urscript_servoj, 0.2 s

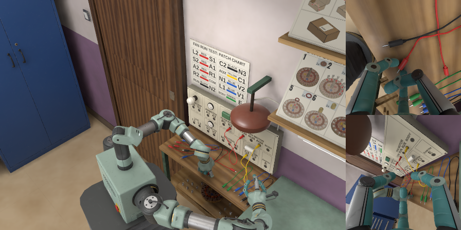R joints 102 57 -143 94 -104 -56 39, 579 -235 209, 55 84 0, 0 0 -100, 39, tips 0 -28 146, 24 14 146, -24 14 147. L joints 83 19 -104 99 -143 95 79, 522 71 19, 24 10 -96, 89 37 26, 29, tips 0 -28 102, 17 -10 146, -17 -9 147. Torso joints 352. Base. Camera -249 -1027 1551, 36 69 -63, 86 -51 -7
servoj([1.7840, 0.9984, -2.4883, 1.6413, -1.8238, -0.9812, 0.6859]) # right
rq_move(185) # right
set_thumb([0.000, -0.028, 0.146]) # right
set_index([0.024, 0.014, 0.146]) # right
set_middle([-0.024, 0.014, 0.147]) # right
servoj([1.4495, 0.3344, -1.8164, 1.7236, -2.4984, 1.6515, 1.3868]) # left
rq_move(202) # left
set_thumb([0.000, -0.028, 0.102]) # left
set_index([0.017, -0.010, 0.146]) # left
set_middle([-0.017, -0.009, 0.147]) # left
set_torso([0.352])
set_base([0.000, 0.000, 0.0000])

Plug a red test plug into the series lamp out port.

rq_move(184) # right
set_middle([-0.024, 0.013, 0.146]) # right
servoj([1.4580, 0.3382, -1.8150, 1.7323, -2.4931, 1.6562, 1.3820]) # left
rq_move(203) # left
set_thumb([0.000, -0.028, 0.103]) # left
set_index([0.016, -0.010, 0.147]) # left
set_base([0.000, 0.000, 0.0002])
